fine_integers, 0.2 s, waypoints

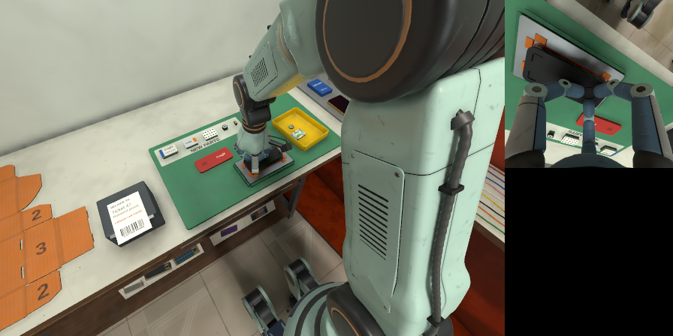R 393 -55 844, 0 -1 -100, 0 100 -1, 17, tips 0 -16 132, 14 9 132, -14 8 132. Base. Camera 46 171 1384, 50 -32 -81, -53 -84 0
39327,-5550,84352,9,31407,-86,1695,0,-1638,13181,1427,851,13187,-1426,819,13152,0,0,0

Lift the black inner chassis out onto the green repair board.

39351,-3079,84652,-6,31413,-80,237,0,-948,12742,443,258,12517,-529,328,12513,-8,-3,0
